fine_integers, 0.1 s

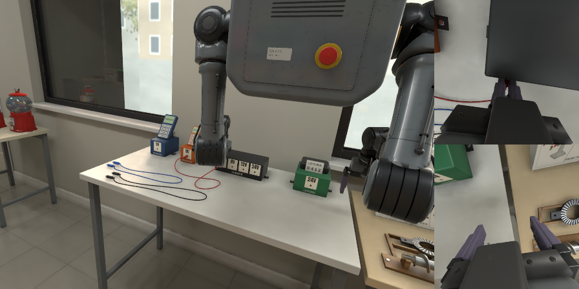R 245 -236 915, 21 0 -98, 0 -100 0, 94. L 356 329 850, 8 0 -100, -1 -100 0, 11. Base. Camera -631 -61 1284, 88 37 -30, 40 -91 7
24536,-23645,91517,-31237,4,-3287,9400,35552,32941,84975,31376,-216,1250,1089,0,0,0

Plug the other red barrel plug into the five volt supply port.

24576,-23616,91521,-31235,2,-3291,9400,36700,33004,84982,31382,-217,1288,0,-3,3,1
